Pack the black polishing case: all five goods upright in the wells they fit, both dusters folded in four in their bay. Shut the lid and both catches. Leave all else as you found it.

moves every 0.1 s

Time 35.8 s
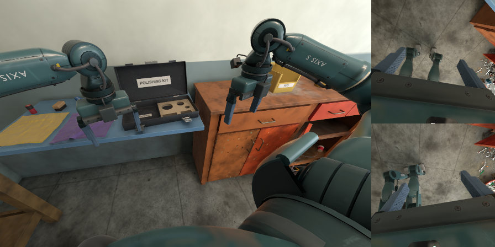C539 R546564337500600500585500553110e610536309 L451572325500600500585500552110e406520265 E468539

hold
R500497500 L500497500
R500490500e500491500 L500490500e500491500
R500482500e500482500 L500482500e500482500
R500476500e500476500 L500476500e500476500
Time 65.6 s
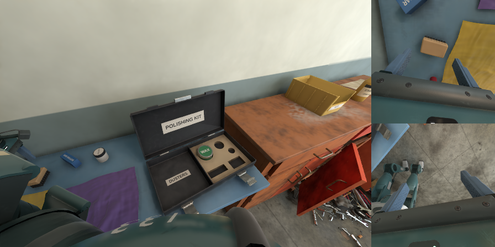C542 R602564273500600500600500491110e634532209 L352615316500600500530500405087e372543246 E520541

hold
hold
L502509501500501500500
L503519501499503500500
L503526501500504500500
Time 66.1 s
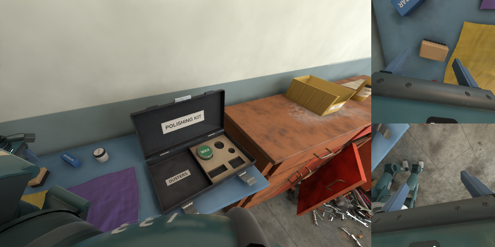C542 R602564273500600500600500491110e634532209 L353620317500600499528499404087e372543247 E520541

L502528500500503500500
L501525499
L500520500
L500511500
hold
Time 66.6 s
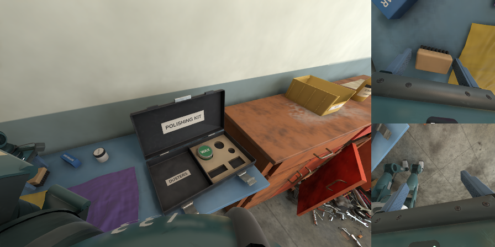C542 R602564273500600500600500491110e634532209 L354630317500600499526499403087e372544251 E520541

L500500500
hold
L500500500500500500471
hold
hold
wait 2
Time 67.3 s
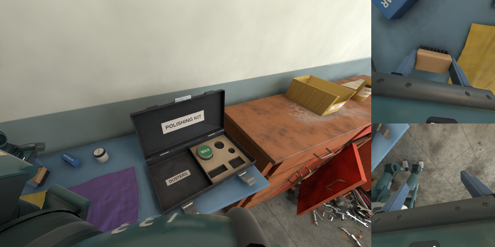C542 R602564273500600500600500491110e634532209 L354630317500600499526499403065e372544251 E520541

hold
L500499500
L502491500500501500500
L507483499500503501500
L522480498500506501500e501497487
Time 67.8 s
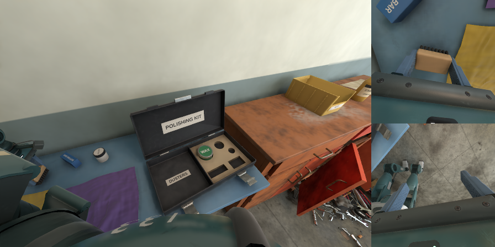C542 R602564273500600500600500491110e634532209 L356625316499600499523500403064e372543249 E520541

L538480497500509500500e501498486
L548483498500510499500e501496488
L552487497500510499500e501496492
L554491497500510500500e501498497
L554493497500511500500e499497502
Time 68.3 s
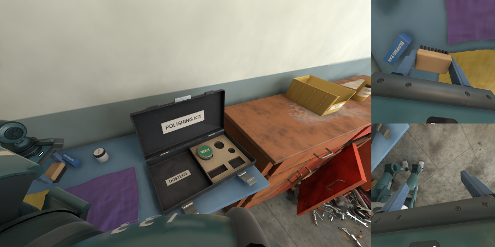C542 R602564273500600500600500491110e634532209 L382619315499600500505500400064e373542244 E520541

L555494498500511499500e499498508
L555494499500510499500e499501514
L555494499500509500500e498501519
L554495499500509500500e498500525
L554496500499510499500e499501533
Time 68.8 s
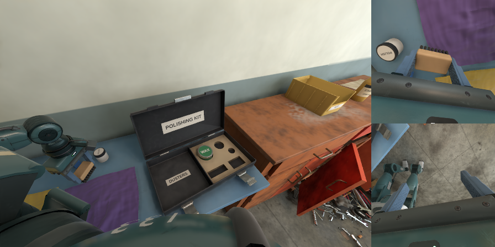C542 R602564273500600500600500491110e634532209 L411615314499600500486500401064e372541252 E520541

L554496501499510499500e501502540
L554496501500510500500e504502546
L555496501500510500500e508502552
L555496502500510499500
L554496504500509499500
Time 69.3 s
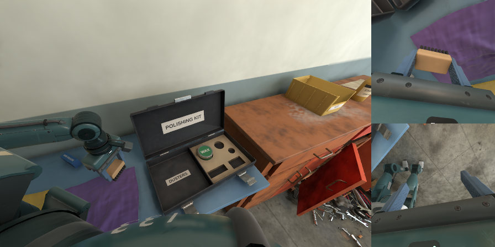C542 R602564273500600500600500491110e634532209 L441613315499600500468500405064e375542278 E520541

L553496504500509500500
L554496504500510500500
L554497505500510499500
L554497506500510499500e544497554
L554497507500510500500
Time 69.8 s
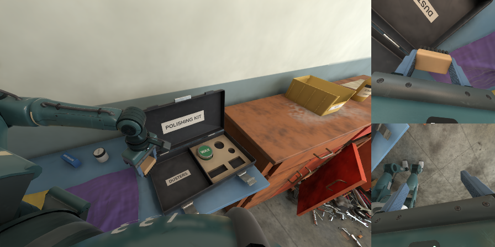C542 R602564273500600500600500491110e634532209 L470612318499600500452500412064e394542309 E520541

L554497507500509500500
L554497507500509499500
L554497508500510499500
L554498508500510499500
L554498508500510500500e555499520
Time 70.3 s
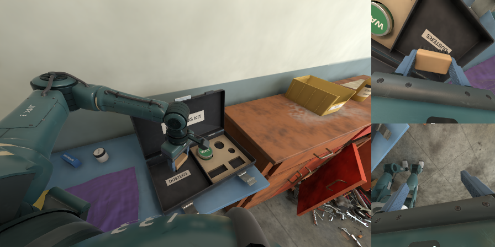C542 R602564273500600500600500491110e634532209 L499610322499600499437499422064e422542328 E520541

L554498509501510500500e554496516
L554498509501510499500
L554499509500510499500
L554499509500510500500
L554500509501510500500
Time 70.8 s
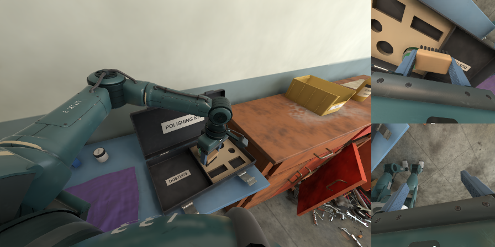C542 R602564273500600500600500491110e634532209 L528609326499600500424499435064e452542333 E520541

L554501509501510499500
L553503510500511499500e550505491
L552506510500511499500e551505487
L548513509501511499500e546509484
L540519507501510499500e540513483
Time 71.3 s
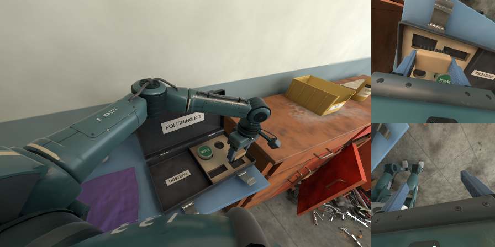C542 R602564273500600500600500491110e634532209 L555614331500600500413499451064e479545327 E520541

L523522505501507499500
L508519503
L500512503
L499504501
hold
hold
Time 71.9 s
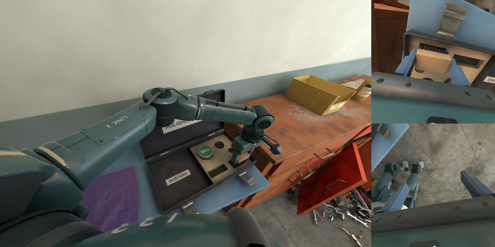C542 R602564273500600500600500491110e634532209 L559620332500600500411501455064e485550323 E520541

L499504503
L498508505
L499511504
L499511503
L500511501
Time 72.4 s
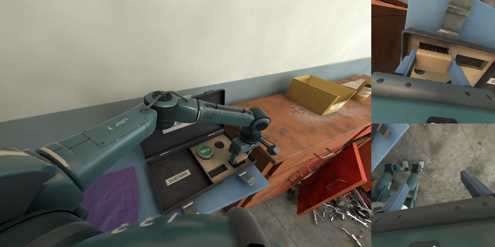C542 R602564273500600500600500491110e634532209 L558624333500600500411500455064e485552323 E520541

L500511501
L500511500
L500509500
L500505500
hold
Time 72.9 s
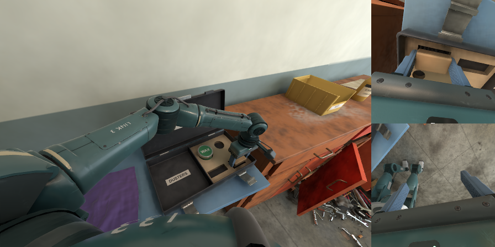C542 R602564273500600500600500491110e634532209 L558629333500600500411500455064e486555322 E520541

hold
hold
L500500500500500500510
L500500500500500500509
hold
hold
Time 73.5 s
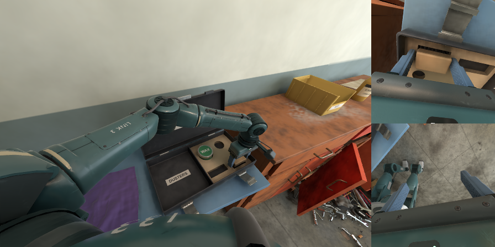C542 R602564273500600500600500491110e634532209 L558629333500600500411500455073e486555322 E520541

L500499500
hold
L500494500
L500486500
L490479498500499500500
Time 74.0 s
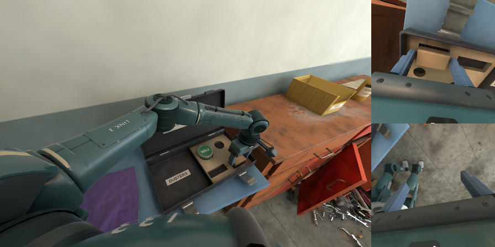C542 R602564273500600500600500491110e634532209 L558625333500600501411501455073e485554323 E520541

L474476493500498501500e473482515
L460478490500497501500e459481518
L452484488500497501500e453484517
L447489488500497500500e450489514
Re500502501 L446492488500496501500e448490511
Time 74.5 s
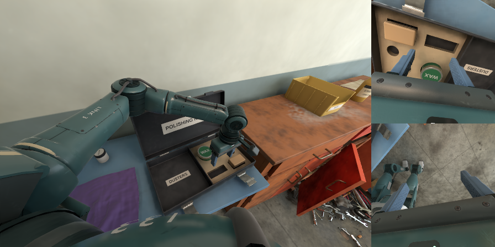C542 R602565273500600500600500491110e634533209 L535617328500600502413501450073e464547331 E520541

L446492488500496501500e450491506
L445494488500497501500e450494502
Re500500500 L445493489500497501500e448492498
L445496489500497501500e449493495
L446496490500497501500
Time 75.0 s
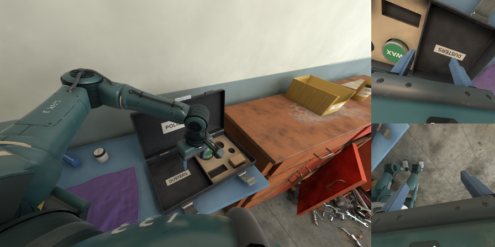C542 R602564273500600500600500491110e634532209 L506612322499600503416501445073e437541332 E520541

L445496491500497501500
L445496492500496501500
L445497492500496501500
L446497493500496501500
L446497495501497501500
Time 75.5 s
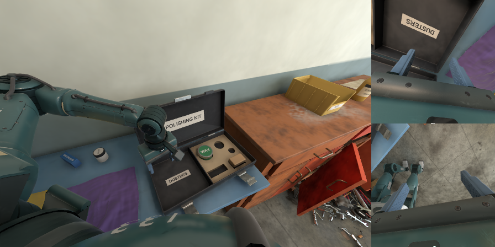C542 R602564273500600500600500491110e634532209 L477610318498600503421501439073e407540320 E520541

L445498497501496501500
L445498499500496501500
L445498502500496501500
L446499505501495502500
L446500508501494502500
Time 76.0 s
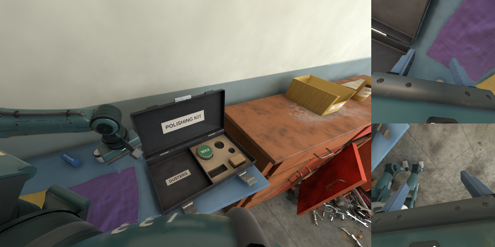C542 R602564273500600500600500491110e634532209 L448609319496600504426500433073e382541294 E520541

L446501512501494501500
L447501516501494501500
L448502519501494502500
L449503521501493502500e494504472
L449503522501492502500e496506479
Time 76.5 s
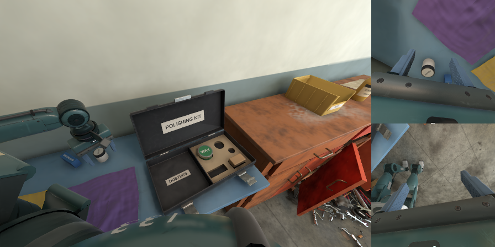C542 R602564273500600500600500491110e634532209 L419610328494600505434500425073e374543272 E520541

L449502520501492502500
L448502516501492502500
L446502511502491502500
L445501507502491502500
L446502503501491502500e499503485
